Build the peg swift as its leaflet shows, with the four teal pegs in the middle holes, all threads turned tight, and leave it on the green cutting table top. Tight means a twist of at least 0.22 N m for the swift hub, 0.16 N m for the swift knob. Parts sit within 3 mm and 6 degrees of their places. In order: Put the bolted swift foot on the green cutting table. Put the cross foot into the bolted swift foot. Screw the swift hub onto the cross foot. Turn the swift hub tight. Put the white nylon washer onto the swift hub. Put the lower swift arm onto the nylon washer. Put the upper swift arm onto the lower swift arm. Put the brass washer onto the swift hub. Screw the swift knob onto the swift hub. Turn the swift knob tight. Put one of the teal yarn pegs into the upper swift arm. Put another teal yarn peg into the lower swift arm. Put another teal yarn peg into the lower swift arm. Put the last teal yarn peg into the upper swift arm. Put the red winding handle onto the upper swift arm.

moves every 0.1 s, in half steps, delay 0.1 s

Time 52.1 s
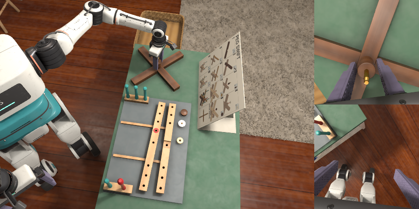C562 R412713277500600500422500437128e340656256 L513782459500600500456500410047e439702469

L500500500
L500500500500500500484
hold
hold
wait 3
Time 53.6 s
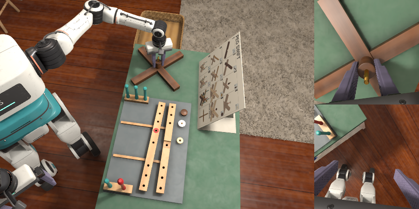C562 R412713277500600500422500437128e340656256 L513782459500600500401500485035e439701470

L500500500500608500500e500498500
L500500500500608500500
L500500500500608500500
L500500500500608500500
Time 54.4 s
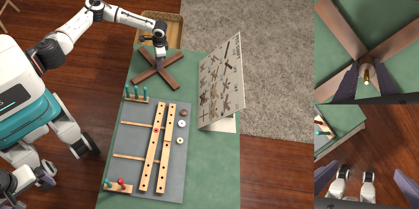C562 R412713277500600500422500437128e340657256 L513782459499600500494500600035e441698470

L500502500500608500500
L500502500500608500500
L500502500500608500500e500500500
L500502500500608500500
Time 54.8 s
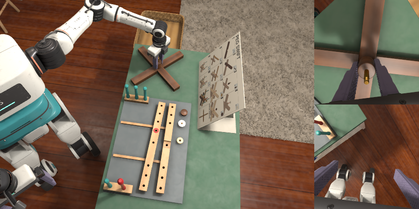C562 R412713277500600500422500437128e340656256 L513782459499600500569500572035e441697470

L500502500500608500500
L500502500500608500500e498500501
L500502500500608500500
L500502500500608500500
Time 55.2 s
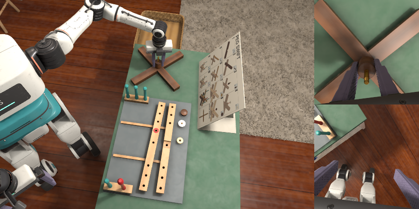C562 R412713277500600500422500437128e340656256 L513782459500600501600500497035e441696470

L500502500500608500500
L500502500500608500500e498502501
L500502500500608500500
L500502500500608500500
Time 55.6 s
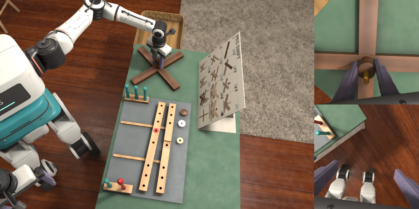C562 R412713276500600500422500437128e340656256 L513782459500600500566500424035e441696470

L500502500500600500500e500500500
L500502500500562500500
hold
hold
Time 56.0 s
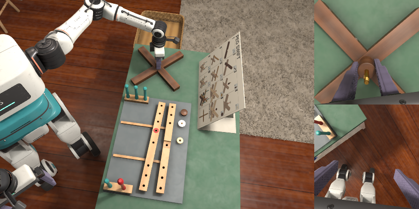C562 R412713277500600500422500437128e340656256 L513782459500600500504500400035e441695470

L500502500500500500500
hold
L500502500500500500512
hold
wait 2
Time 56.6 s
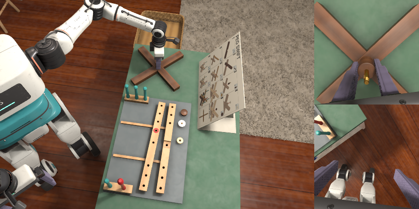C562 R412713277500600500422500437128e340656256 L513782459500600500502500400037e441695470

L500502500
hold
L500500500500492500500
L500500500500456500500
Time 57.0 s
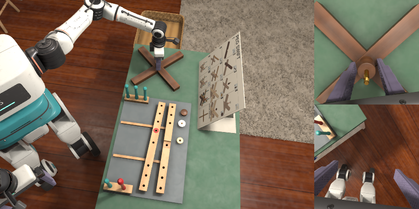C562 R412713277500600500422500437128e340656256 L513783459500600500503500400047e441695470

L500500500500418500500
L500498500500402500500e500504500
L500498500500398500500
L500500500500398500500
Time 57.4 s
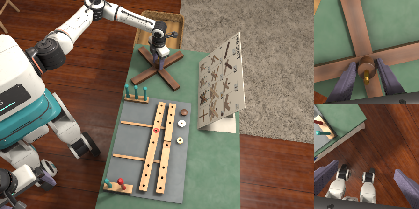C562 R412713277500600500422500437128e340657256 L513782459500600500560500420047e441695470

L500500500500398500500e502502499
L500500500500398500500
L500500500500398500500e502506499
L500498500500398500500
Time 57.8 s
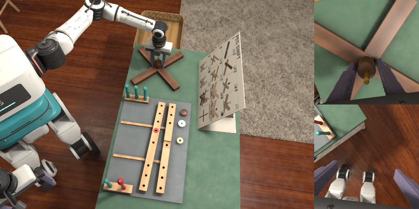C562 R412713277500600500422500437128e340657256 L513782459500600500599500486047e441696470

L500498500500398500500e502506499
L500500500500398500500
L500502500500406500500
L498500501500442500500
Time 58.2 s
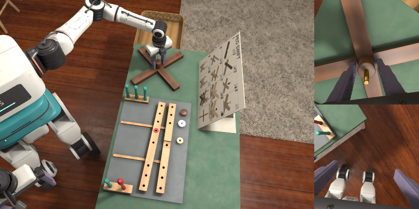C562 R412713277500600500422500437128e340657256 L513782459500600500580500560047e441697470

hold
L500500500
hold
L500500500500500500484
hold
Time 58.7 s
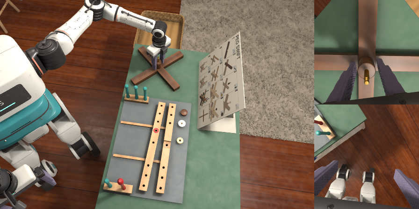C562 R412713277500600500422500437128e340657256 L513782459500600500569500572047e441696470

L500500500
hold
L500500500500508500500e497510499
L500502500500542500495
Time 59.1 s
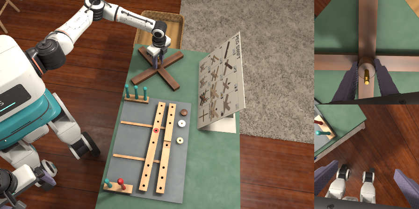C562 R412713277500600500422500437128e340657256 L513782459500600500570500572035e441696470

L500502500500580500500
L500502500500598500500
L500504500500600500500e500502500
L500504500500600500500
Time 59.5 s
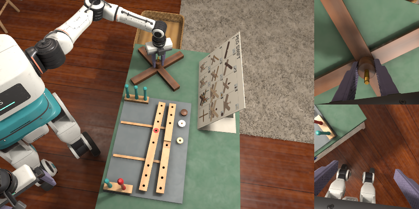C562 R412713277500600500422500437128e340656256 L513782459500600500598500519035e441696470

L500506500500596500500
L500506500501582502500
L500506500500568500500
L500506500500562500500e498504501
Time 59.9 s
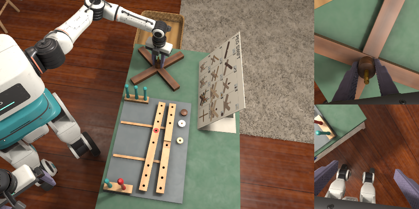C562 R412713276500600500422500437128e340656256 L513782459500600500589500454035e441695470

L500506500500562500500
L500506500500562500500
L500506500500558500500
L499504498500536500500
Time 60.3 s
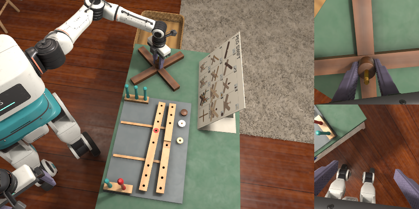C562 R412713276500600500422500437128e340656256 L513782459500600500559500419035e441695470

hold
L500504500
hold
L500504500500502500490
L500504500500508500500
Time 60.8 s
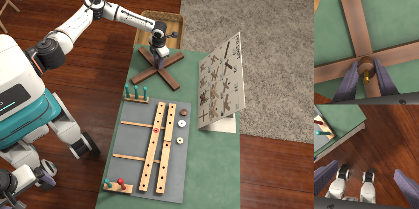C562 R412713276500600500422500437128e340656256 L513783459501600500550500414035e441695470

L500506500500512500500
L500506500500516500500
L500508500500516500500
L500508500500510500500
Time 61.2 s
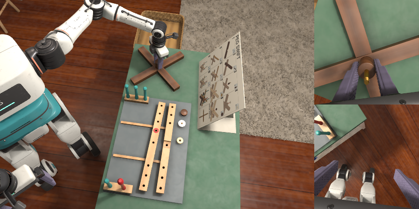C562 R412713276500600500422500437128e340656256 L513783459501600500543500410034e441695470

hold
hold
L500508500500504500520
hold
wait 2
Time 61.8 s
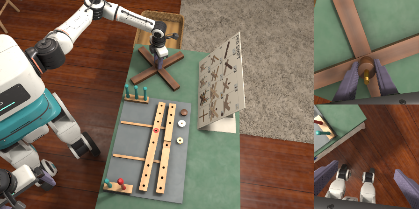C562 R412713276500600500422500437128e340656256 L513783459501600500540500409034e441695470

hold
hold
L500488500e496506501
L500468500
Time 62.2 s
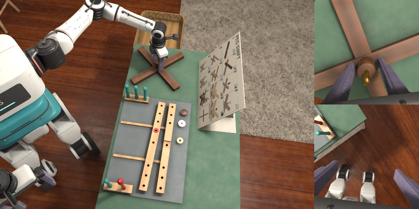C562 R412713277500600500422500437128e340656256 L513784459501600500539500408054e441695470

L499444498
L499422498
L504408488
L507406478e508488497
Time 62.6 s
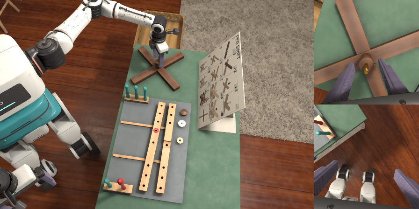C562 R412713277500600500422500437128e340656256 L513772459501600500539500408054e439693471

L513428458
L522466429
L530500409
L533518404
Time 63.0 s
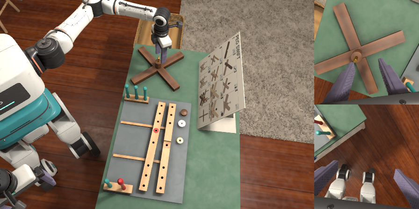C562 R412713277500600500422500437128e340656256 L516756449501600500539500408054e443691469

L531524405
L531524405e557500462
L531524405498500501500e559502455
L532524407
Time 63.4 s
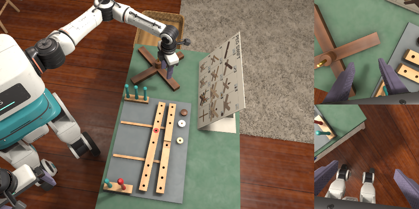C562 R412713277500600500422500437128e340656256 L523761428501600501539501408054e456690461

L534522406
L530524407
L529524410
L529524412
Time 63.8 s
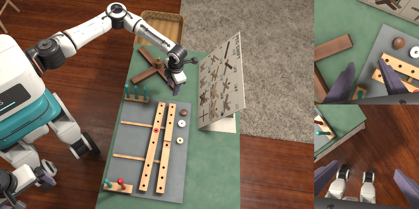C562 R412713277500600500422500437128e340656256 L530767407500600500539500408054e469689449

L528524414
L527522419
L526524421
L525524424e531504428
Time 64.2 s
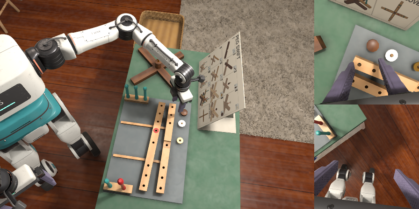C562 R412713277500600500422500437128e340656256 L537772388500600500539501408054e479689434

L521526438e524502435
L515528457
L509524476
hold
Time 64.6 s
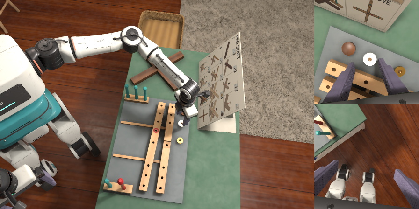C562 R412713276500600500422500437128e340656256 L541778375500600500539500408054e485690419

hold
hold
L500500500500498500500
L500504500
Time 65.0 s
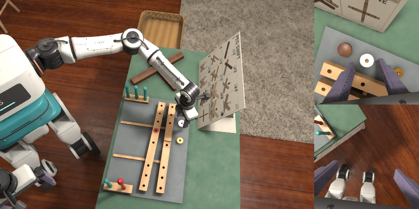C562 R412713277500600500422500437128e340656256 L542779373500600500539500408054e485691418

L500516500
L503528501
L502532499
L500530500
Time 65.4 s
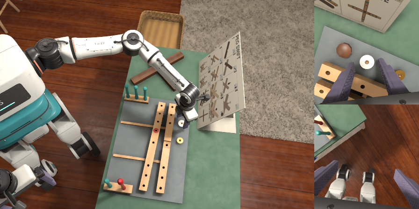C562 R412713277500600500422500437128e340657256 L542783374500600500540500408054e485692417

L500518500
hold
hold
L500500500500500500460
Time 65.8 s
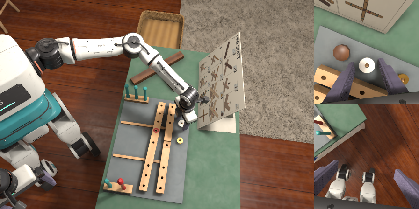C562 R412713277500600500422500437128e340656256 L542787373500600500540500408054e485694416

L500500500500500500460
L500500500500500500460
hold
L500500500500500500465
hold
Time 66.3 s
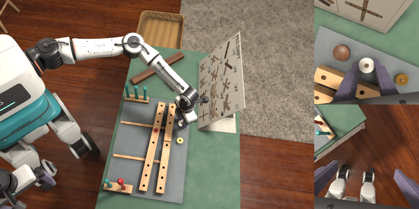C562 R412713277500600500422500437128e340657256 L542787373500600500540500408034e485694416

L500498500
L500482500
L499462504
L491446524
L483440550
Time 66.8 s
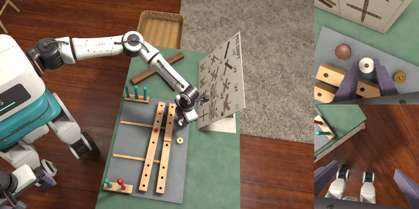C562 R412713277500600500422500437128e340656256 L542783374500600500540500408034e485692417

L477448569
L473458581
L471466588
L470472591
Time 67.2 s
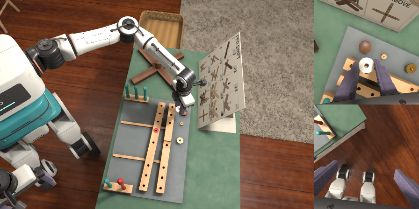C562 R412713277500600500422500437128e340657256 L537771388501600500540500408034e479689434

L468478591
L468482591
L470484593e448506558
L468486593e443510555
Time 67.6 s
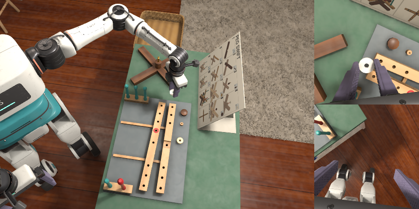C562 R412713277500600500422500437128e340657256 L530766408501600500540500408034e468688450

L470486591e443510551
L470488591e445508544
L471488588e448506539
L471488584e453506531
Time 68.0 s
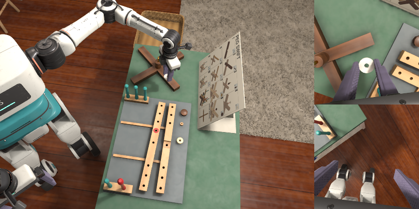C562 R412713277500600500422500437128e340657256 L523762429500600500540500408034e455691462

L473490583
L475492580
L474494579
L475498570
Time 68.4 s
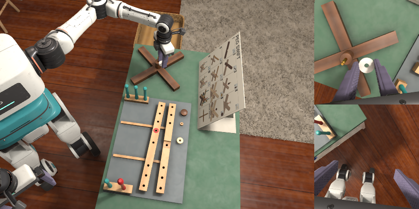C562 R412713277500600500422500437128e340656256 L517760447500600500540500408034e445691468

L483510550
L491520530
L496514514
L499504503
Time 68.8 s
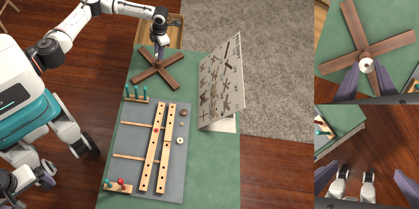C562 R412713277500600500422500437128e340656256 L513762459500600500540500408034e439691471

hold
hold
L500506500
L500514500
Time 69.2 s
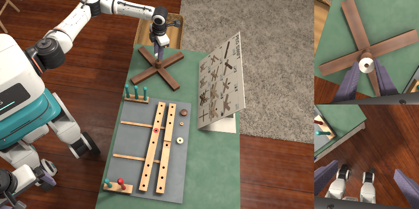C562 R412713277500600500422500437128e340656256 L513762459500600500540500408034e439691471

L500518500
L502522499
L501530497e504510499
L500536500e504512499
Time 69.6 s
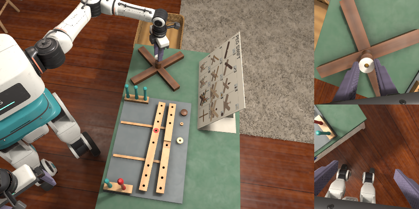C562 R412713277500600500422500437128e340656256 L513766459500600500540500408034e439692471

L498534501e504508499
L500526500e499508498
L500516500e504504499
Le502498499
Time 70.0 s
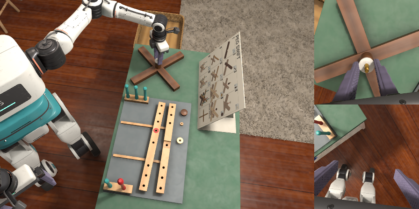C562 R412713277500600500422500437128e340656256 L513773459500600500540500408034e439694471

hold
hold
hold
hold
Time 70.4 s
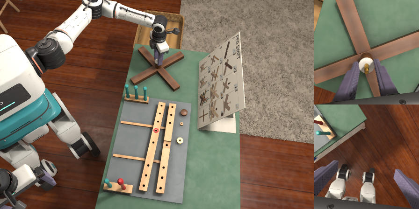C562 R412713277500600500422500437128e340656256 L513774459500600500540500408034e440694471

L500500500500500500520
hold
hold
hold
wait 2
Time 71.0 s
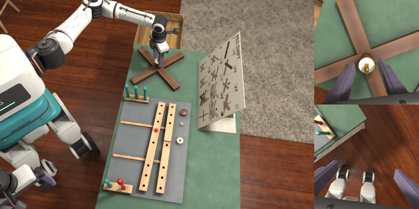C562 R412713277500600500422500437128e340656256 L513774459500600500540500408054e439694471

L500488500
L500468500
L500444494
L501424483500496500500
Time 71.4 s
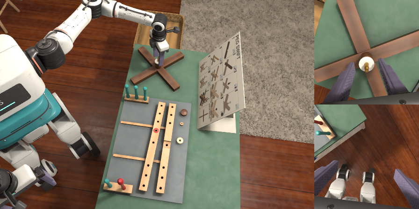C562 R412713277500600500422500437128e340656256 L513771459500600500540500408054e439693471

L502428461501490502500
L504450431501484502500e522498490
L506478407500480500500
L508502400500476500500
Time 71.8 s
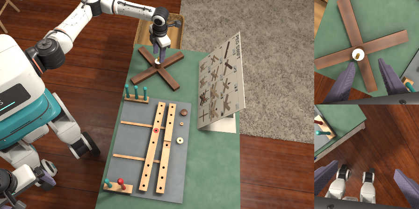C562 R412713277500600500422500437128e340656256 L513756450500600500546500411054e441691470

L508514398498476501500
L507516396498476501500
L505518397500476500500
L505518397500476500500
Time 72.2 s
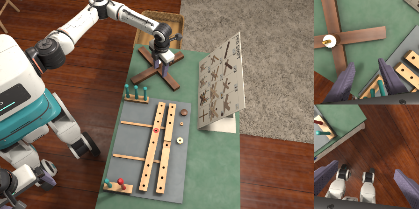C562 R412713277500600500422500437128e340656256 L515758428500600500562500421054e450690465

L505518397498476501500
L507516396498476501500
L508516398500476500500
L506516399500476500500
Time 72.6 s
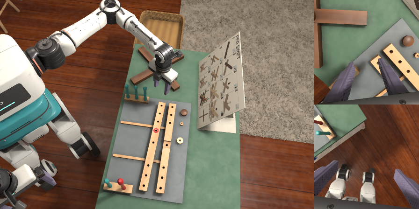C562 R412713277500600500422500437128e340656256 L516762404500600500575500434054e463688456

L506516399497476499500
L506516401497478499500
L507516403500478500500
L508516404500478500500
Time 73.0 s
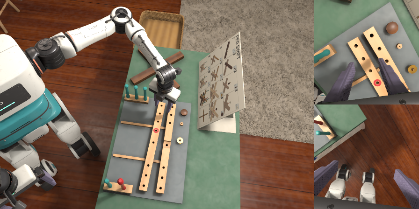C562 R412713277500600500422500437128e340656256 L518766382500600500586500449054e474688442

Re500500500 L506516407499478498500e536496426
L505516410499480498500e531494424
L506516411497480499500
L505518414498480501500
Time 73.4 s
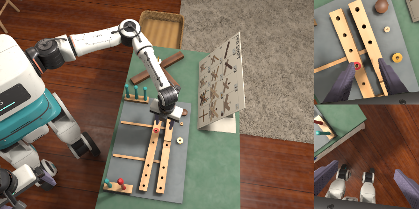C562 R412713277500600500422500437128e340656256 L519769361500600501593500464054e483688425

L505518416500480500500
L504518418499482498500
L504520431499486498500
L505526452499488498500
